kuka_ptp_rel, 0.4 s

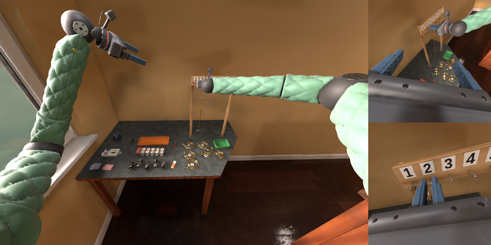R joints 103 28 -106 87 -162 49 93, 1073 -46 564, 97 11 -20, 11 -99 0, 12. L joints 63 44 -16 113 -101 84 -15, 772 273 761, 64 -62 -45, -77 -55 -34, 110. Torso joints 820. Camera 156 11 819, 83 7 -55, 9 -100 0

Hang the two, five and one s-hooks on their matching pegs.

R: PTP_REL {A1 -0.68, A2 -0.91, A3 0.32, A4 -2.30, A5 0.00, A6 -1.20, A7 -0.49}
R: GRIP(0.1)
